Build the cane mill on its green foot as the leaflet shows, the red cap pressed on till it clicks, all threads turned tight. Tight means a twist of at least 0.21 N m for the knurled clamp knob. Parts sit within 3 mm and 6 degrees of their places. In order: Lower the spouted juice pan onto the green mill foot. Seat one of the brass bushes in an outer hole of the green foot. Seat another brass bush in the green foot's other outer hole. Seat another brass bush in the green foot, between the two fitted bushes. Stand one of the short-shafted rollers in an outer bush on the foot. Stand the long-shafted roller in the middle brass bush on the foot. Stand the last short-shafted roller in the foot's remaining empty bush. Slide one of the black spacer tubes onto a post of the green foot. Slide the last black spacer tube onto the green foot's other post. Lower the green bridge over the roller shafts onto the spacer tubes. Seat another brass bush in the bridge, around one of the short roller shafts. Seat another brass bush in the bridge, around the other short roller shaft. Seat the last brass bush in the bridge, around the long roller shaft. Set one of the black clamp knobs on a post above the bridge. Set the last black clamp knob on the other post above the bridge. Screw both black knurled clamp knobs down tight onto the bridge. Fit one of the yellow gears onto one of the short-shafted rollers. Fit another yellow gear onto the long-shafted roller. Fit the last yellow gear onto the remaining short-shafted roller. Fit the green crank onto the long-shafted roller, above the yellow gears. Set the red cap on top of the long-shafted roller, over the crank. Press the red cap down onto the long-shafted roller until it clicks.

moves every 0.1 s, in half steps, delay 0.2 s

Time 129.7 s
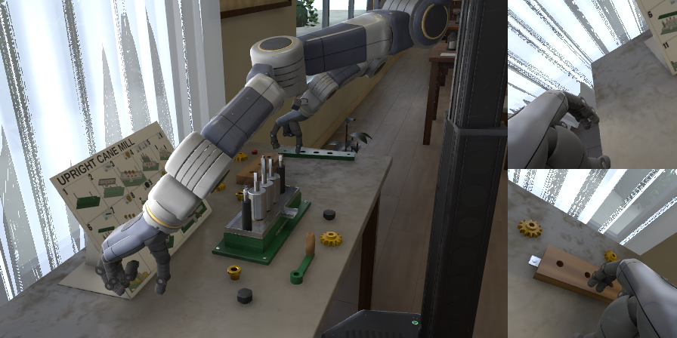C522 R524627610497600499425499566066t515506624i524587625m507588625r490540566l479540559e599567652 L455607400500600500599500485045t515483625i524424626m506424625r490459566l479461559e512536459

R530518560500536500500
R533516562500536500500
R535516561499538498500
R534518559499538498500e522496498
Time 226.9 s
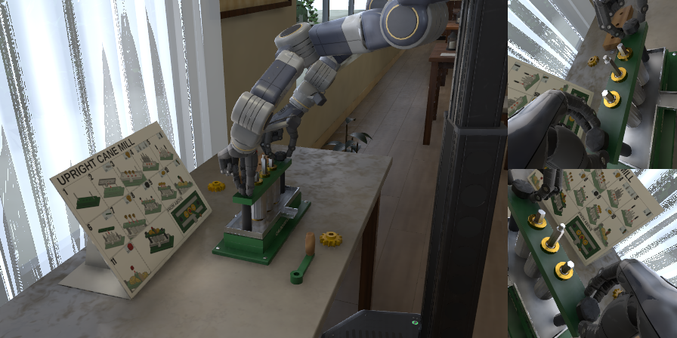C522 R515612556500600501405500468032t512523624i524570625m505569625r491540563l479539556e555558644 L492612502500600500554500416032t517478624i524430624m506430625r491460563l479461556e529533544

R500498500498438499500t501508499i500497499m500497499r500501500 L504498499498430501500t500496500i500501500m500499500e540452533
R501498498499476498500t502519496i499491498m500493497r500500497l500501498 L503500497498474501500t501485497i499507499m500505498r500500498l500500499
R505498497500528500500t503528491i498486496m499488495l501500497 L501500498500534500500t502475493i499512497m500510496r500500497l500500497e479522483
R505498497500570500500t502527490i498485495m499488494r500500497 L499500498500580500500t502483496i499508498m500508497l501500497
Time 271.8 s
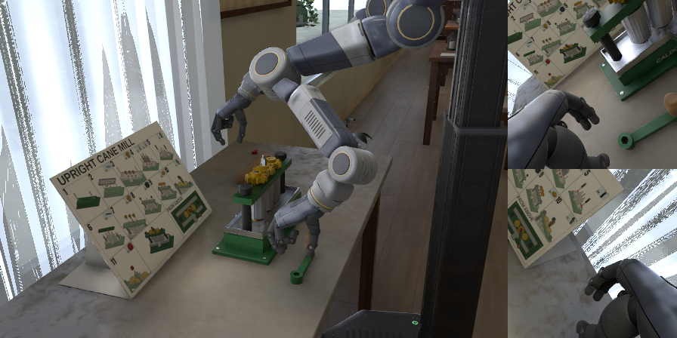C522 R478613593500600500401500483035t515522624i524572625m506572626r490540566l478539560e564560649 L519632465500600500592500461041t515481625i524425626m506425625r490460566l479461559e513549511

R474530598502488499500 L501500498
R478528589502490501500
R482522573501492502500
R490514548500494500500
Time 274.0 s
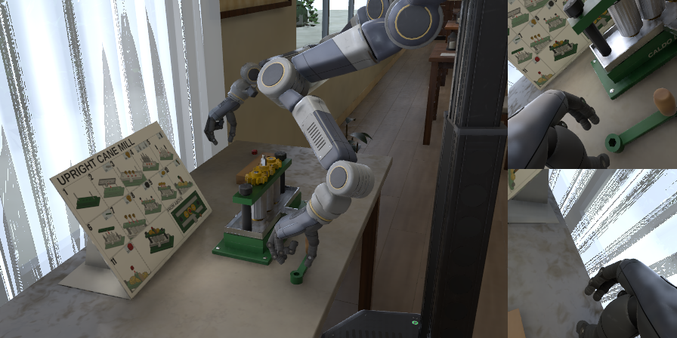C522 R471622620500600500404500472035t515522624i524572625m506572626r490540566l478539560e568556653 L519642467500600500592500461041t515481625i524425626m506425625r490460566l479461559e518556513

L503536503t500487500i500513500m500512500
L502528499i500514500
L502514499t500488500i500513499m500512500
Lt500499499i500503499m500501500
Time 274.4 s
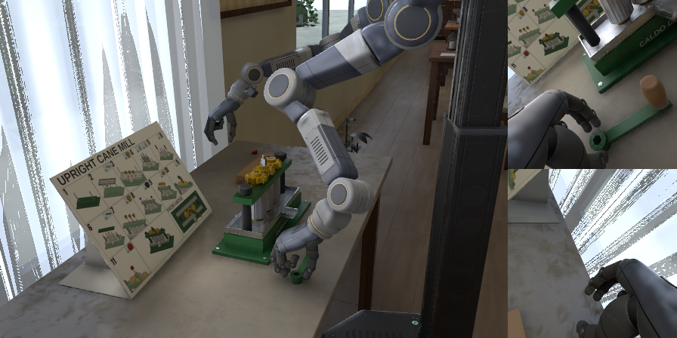C522 R471622620500600500404500472035t515522624i524572625m506572626r490540566l478539560e568556653 L520650468500600500592500461023t515472625i524435626m506434625r490460566l479461559e521561514

Lt501486495i499507497m500504497r500500498l500500499
L501502498t503473490i498512496m499509495r500500497l500500498
Lt504465485i497517494m499515493l500500497
Lt503470488i497515494m499513494r500500497
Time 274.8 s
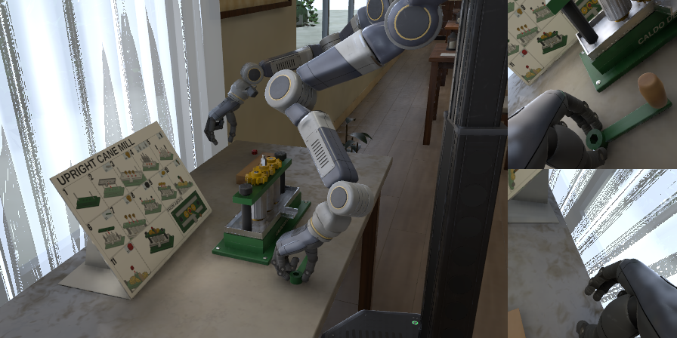C522 R471622620500600500404500472035t515522624i524572625m506572626r490540566l478539560e568556653 L520651468500600500592500461020t515471624i524437626m506435625r490460565l479461558e521561514

Lt503477492i497512496m500511496r500500497l501499497
Lm500512496r500500497
L502496499r500500497l501499498
L502474499r500500497l500500498
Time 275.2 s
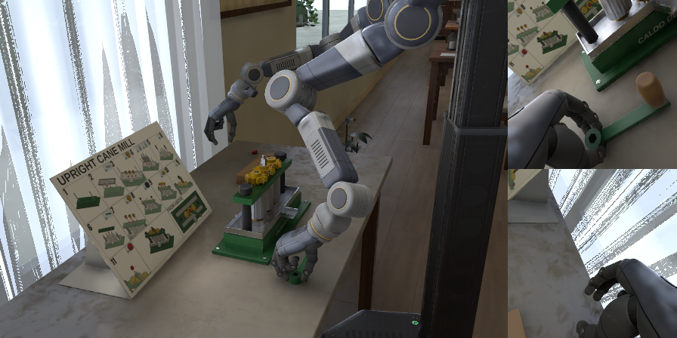C522 R471622620500600500404500472035t515522624i524572625m506572626r490540566l478539560e568556653 L520651468500600500592500461019t515470624i524437625m506435625r490460562l479461555e521561514

L499448502502502499500
L486426516502508499500r500499497l500500498e489460528
L475416531502516499500t502476491i498514495m500512495l500499498e490448542
L465412540501522498500t503472489i497515494m500514494e497444550
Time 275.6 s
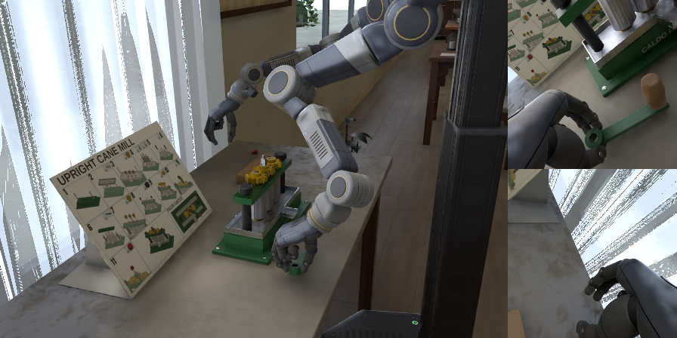C522 R471622620500600500404500472035t515522624i524572625m506572626r490540566l478539560e568556653 L518641469500600500591500459019t515470624i524437626m506435625r490460558l479460553e519557517

L462414545503524497500t503469488i497517494m499515494r499499499l500499499e501444551
L460416546503522497500t503468486m499516493l500499499e506444548
L460418544503522497500r500498499e510446545
L458418546503524497500e513448542
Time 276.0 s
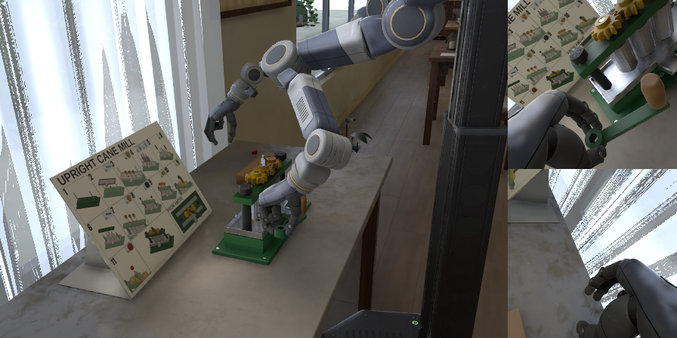C522 R471622620500600500404500472035t515522624i524572625m506572626r490540566l478539560e568556653 L511624478502600501584499446019t515470624i524437625m506435625r490459557l478459551e519547526

L457422548503524497500e516452539
L453434551503526497500e517456535
L451446556503530497500e515462525
L445458560505532497500
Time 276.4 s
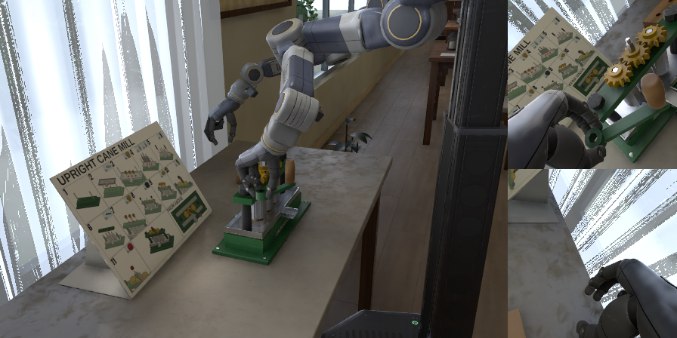C522 R471622620500600500404500472035t515522624i524572625m506572626r490540566l478539560e568556653 L501607488504600502573498431018t515470624i524437626m506435625r490457556l478458551e522536536

L442468563505534497500
L440472565505534497500
L442474565504532499500e501482502
L454480553504528499500
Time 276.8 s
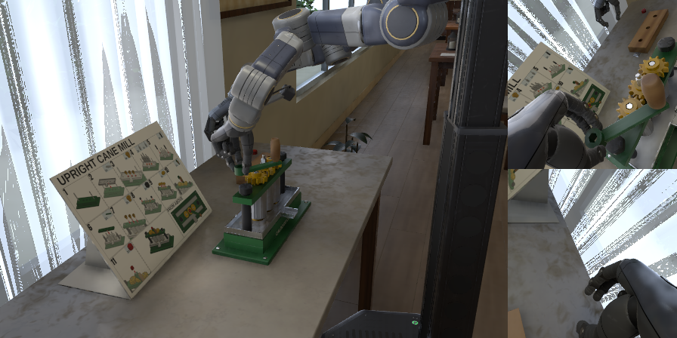C522 R471622620500600500404500472035t515522624i524572625m506572626r490540566l478539560e568556653 L487598504509600504551499414018t515470624i524437626m506435625r490457556l478458551e526529542

L467484540504520499500
L482490519502510499500t503469487i497518493
L495496503
hold
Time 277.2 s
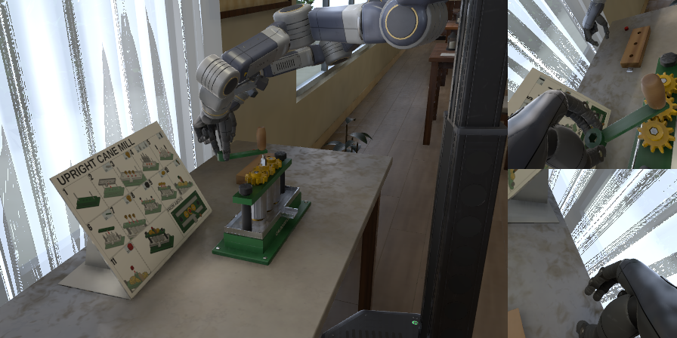C522 R471622620500600500404500472035t515522624i524572625m506572626r490540566l478539560e568556653 L479595513510599504537500407018t515470624i524437626m506435625r490457556l478458551e526527542

hold
hold
hold
hold
L503500497
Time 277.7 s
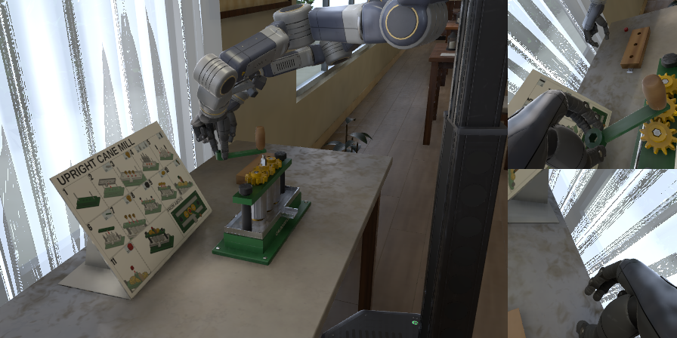C522 R471622620500600500404500472035t515522624i524572625m506572626r490540566l478539560e568556653 L479595513510599504537500407018t515470624i525438625m506435625r490457556l478458551e526527542

hold
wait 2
B497497500
B490488501
B480475502
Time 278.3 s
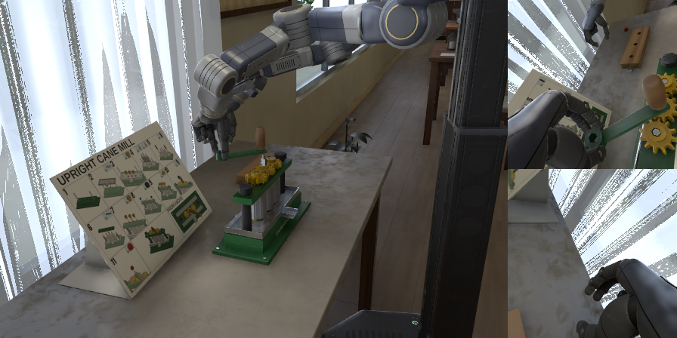C522 R471622620500600500404500472035t515522624i524572625m506572626r490540566l478539560e568556653 L479595513510599504537500407018t515470624i525438625m506435625r490457556l478458551e526527542

B471465502
B467461502
B469464502
B475471502
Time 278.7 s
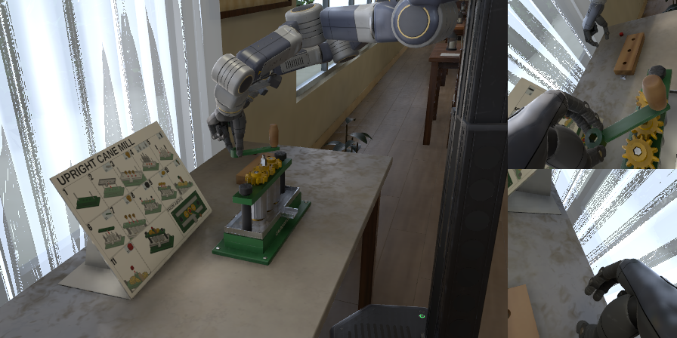C522 R484622632500600500404500471035t515522624i524572625m506572626r490540566l478539560e581556665 L493595524510599504537500407018t515470624i525438625m506435625r490457556l478458551e539527553

B485482501
hold
hold
hold
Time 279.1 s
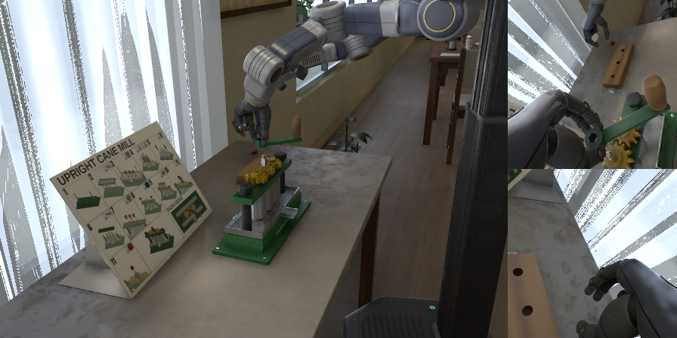C522 R493622639500600500404500471035t515522624i524572625m506572626r490540566l478539560e588556672 L502595532510599504538500407018t515470624i525438625m506435625r490457556l478458551e547527560

hold
hold
hold
hold
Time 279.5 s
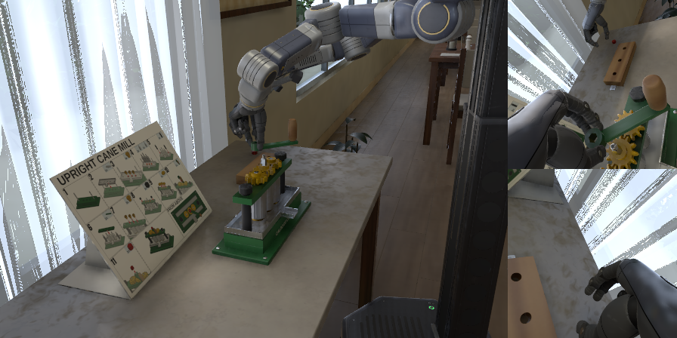C522 R491622638500600500404501471035t515522624i524572625m506572626r490540566l478539560e588556672 L500595530510599504538500407018t515470624i525438625m506435625r490457556l478458551e547527560

hold
hold
hold
L510502491502500499500i495518493
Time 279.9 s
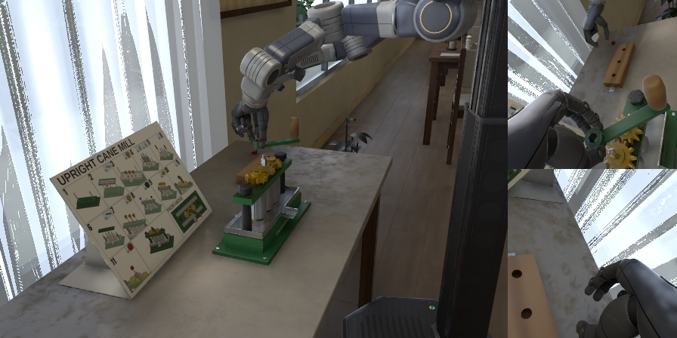C522 R492622638500600500404500471035t515522624i524572625m506572626r490540566l478539560e589556672 L501595531510599504538500407018t515470624i525438625m506435625r490457556l478458551e547527560

L519506487503498497500
L519508485505498497500
L511510487
L506514490
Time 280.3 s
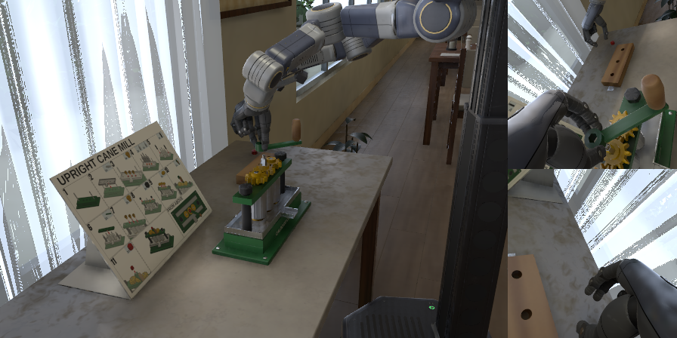C522 R492622638500600500404500471035t515522624i524572625m506572626r490540566l478539560e589556672 L504596529511599506538502408018t515470624i523438626m505435625r490457556l478458551e546528559

L503514495
L503514497
L504514499
L502514499
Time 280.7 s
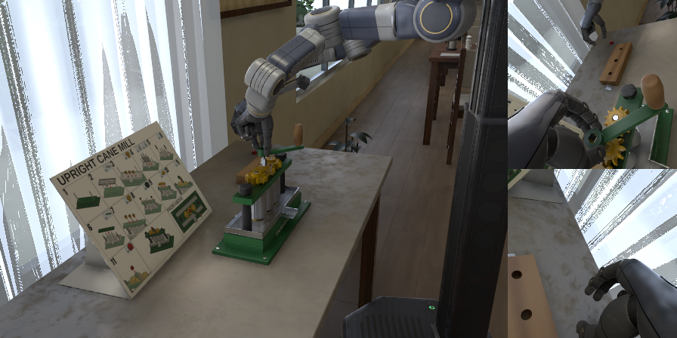C522 R492622638500600500404500471035t515522624i524572625m506572626r490540566l478539560e589556672 L504600528512599507538502408018t515470624i523438626m505435625r490457556l478458551e546530558

L501512498
L501506498
L501502498
hold
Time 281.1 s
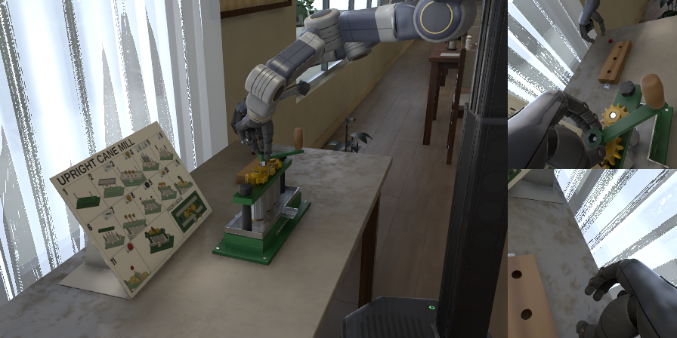C522 R492622638500600500404500471035t515522624i524572625m506572626r490540566l478539560e589556672 L504602528512599507538502408018t515470624i523438626m505435625r490457556l478458551e546531558

hold
L501506498
L501512498t502476491i498514495m500513495
L501516498t501492498i499505499m500504499e494504491
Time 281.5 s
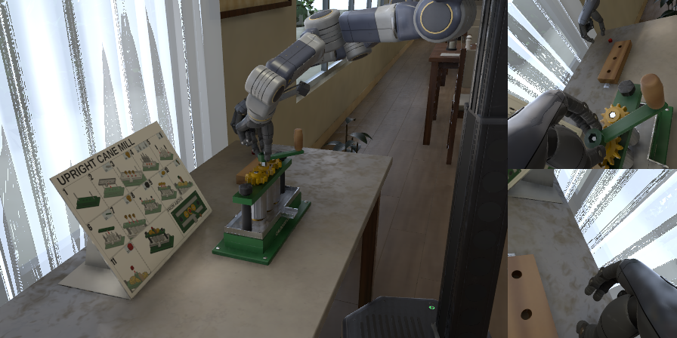C522 R492622638500600500404500471035t515522624i524572625m506572626r490540566l478539560e589556672 L504603529512599507538502408018t515470624i523438626m505435625r490457556l478458551e546532558

L501516498t500501500i500499500m500499500
Lt500502500i499498500m500498500
Lt500503500i499497500m500497500
L501500496t500504500i500496500m500496500
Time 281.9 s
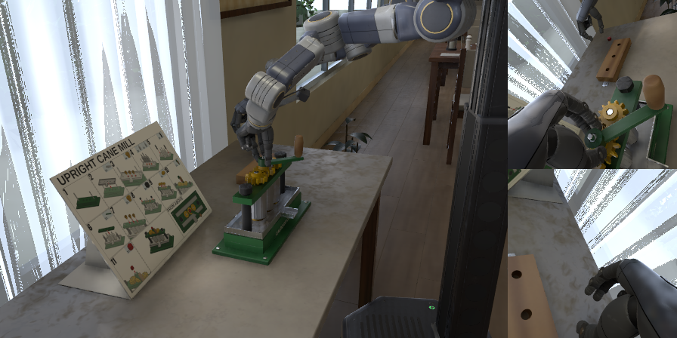C522 R492622638500600500404500471035t515522624i524572625m506572626r490540566l478539560e589556672 L504606529512599507538502408021t516472624i524436626m505434625r490457556l478458551e545533557

Lt500507500i500492499m500493500r500500503l500501503
Lt500505500i500493499m501496500r500501504
Lt500503500i500496499m501499500r500502507l501502506
Lr499501504l500501503
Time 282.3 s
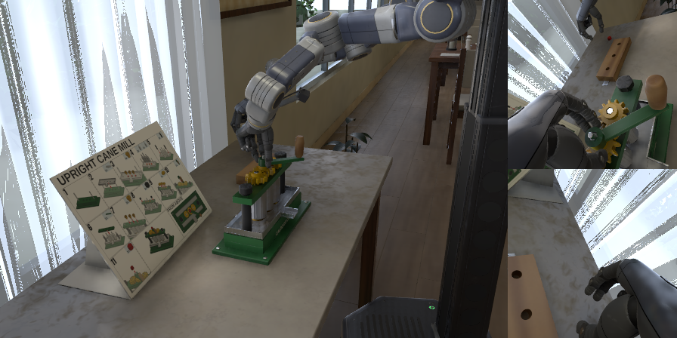C522 R492622638500600500404500471035t515522624i524572625m506572626r490540566l478539560e589556672 L504606528512599507538502408035t515478624i523429625m505427625r490458558l478459553e545533557

Li500501500r499499504
Lt500499500r500500502l500500502
L502498499r500500502
hold
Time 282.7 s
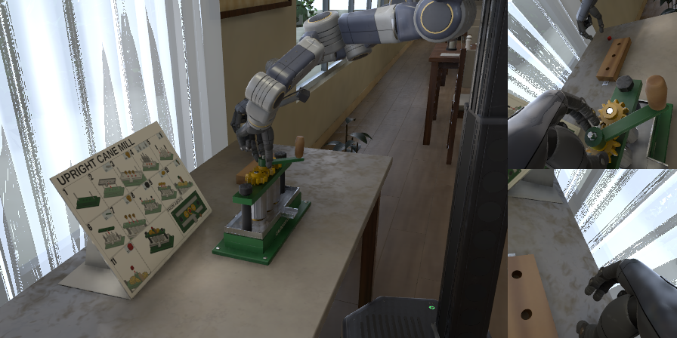C522 R492622638500600500404500471035t515522624i524572625m506572626r490540566l478539560e589556672 L504606528512599507538502408035t515478624i523428625m506429625r490458564l478460557e545533557

L502498499500502500500r500501501l500500502
Lr500501501
hold
R503504510500502500500 L503486497r500500501l501500501
R506516531500506500500 L503462497r500500501
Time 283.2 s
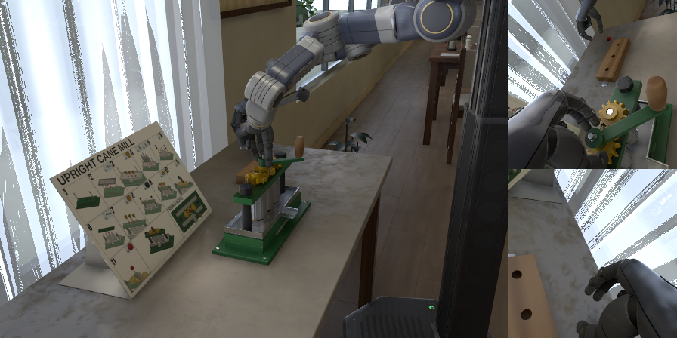C522 R492622638500600500404500471035t515522624i524572625m506572626r490540566l478539560e589556672 L504606529512599507538502407034t515477624i523428625m506429625r490459565l478461559e545533557

R508528554500510500500 L504448482500498500500
R510538570500514500500 L507446455501496502500e478470481
R510542580501516502500 L510464427499496502500e463464460
R509544582501516502500 L511488406499494502500e451464438
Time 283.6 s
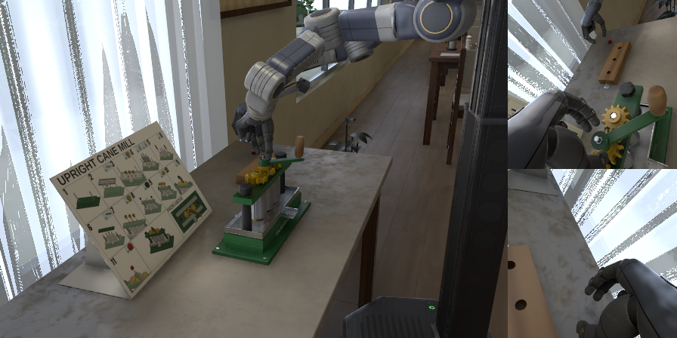C522 R492626645501600500403501475035t515522624i524572625m506572626r490540566l478539560e591558672 L504599527512599507538502408034t515477624i523428625m506429625r490459566l479461560e545530557

R509542580500516500500e502512493 L511504398499494502500e450478428
R508542579500516500500e497510488 L511510398499494502500e458494424
R508536570502514499500e493510487 L513512398497494503500e460490419
R508530556502512499500e493510489 L515512399497494503500e466496416
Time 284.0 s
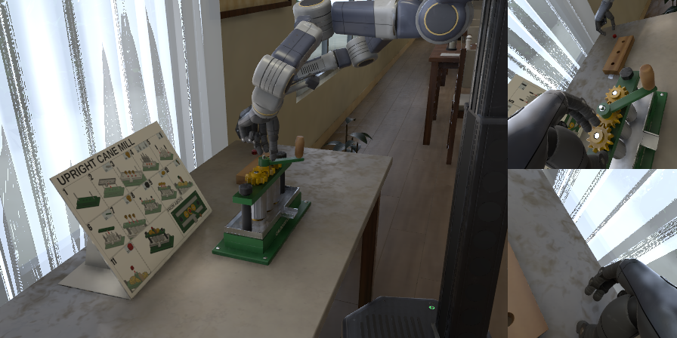C522 R494637665500600499401500489035t515522624i524572625m506572626r490540566l478539560e594562671 L506595506509599506542502409034t515477624i523428625m506429625r490460566l479461560e534523541

R507518533e494506491 L513510399497494503500e473510418
R504506514501502502500 L513510398497492503500e479518419
L513510398497492503500e485518417
R501496498 L513510399497494503500e490520416
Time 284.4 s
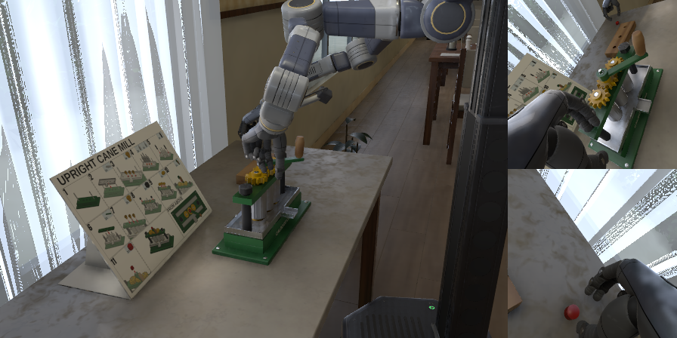C522 R495643676501600500400500495035t515522624i524572625m506572626r490540566l478539560e593564669 L509598487507600505546501411034t515477624i523428625m506429625r490460566l479461560e528523528

L511512400497494505500e496516412
L513512399497494505500e502516411
L513510399497492503500e507514409
L511510400497492503500e514516412
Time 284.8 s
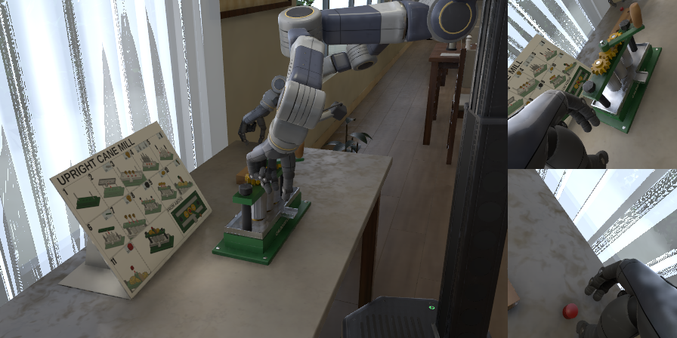C522 R495643676500600500400500496035t515522624i524572625m506572626r490540566l478539560e593564669 L511601462504600503551501414034t515477624i523428625m506429625r490460566l479461560e526528503

L512510402497494503500e520512410
L512510402497494505500e528512408
L512510412497494505500e530510418
L510508429499494502500
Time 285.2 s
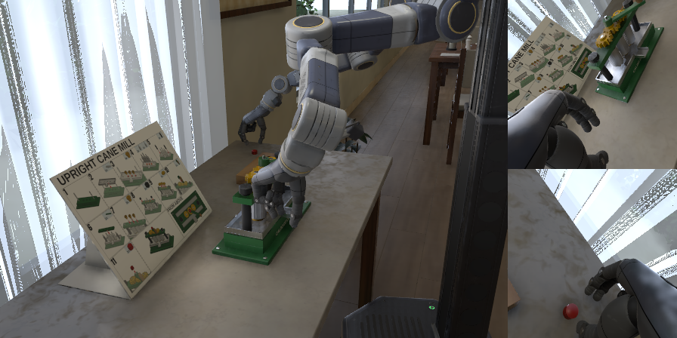C522 R495643676500600500400500496035t515522624i524572625m506572626r490540566l478539560e593564669 L513603443502600502555500416034t515477624i523428625m506429625r490460566l479461560e529530488

L507504455
L504500482
L501498498
L502498501498500501500
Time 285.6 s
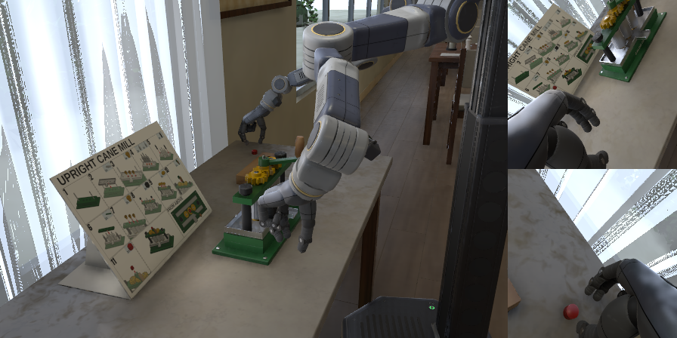C522 R495643676500600500400500496035t515522624i524572625m506572626r490540566l478539560e593564669 L515605427501600501558501419034t515477624i523428625m506429625r490460566l479461560e535532473

L502498501
hold
hold
hold
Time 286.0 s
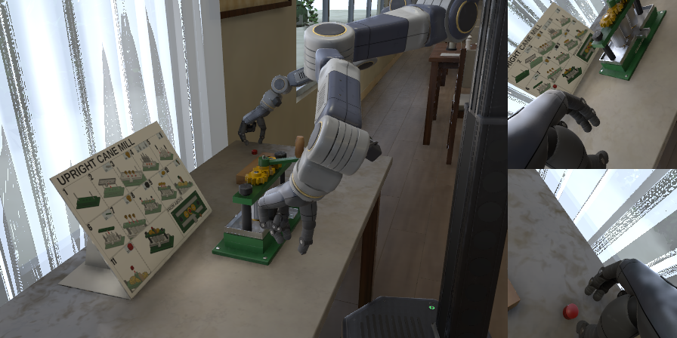C522 R495643676500600500400500496035t515522624i524572625m506572626r490540566l478539560e593564669 L515605426500600500558500419034t515477624i523428625m506429625r490460566l479461560e536532473

R502498501 L501498502
hold
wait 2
R502512493
R505524486
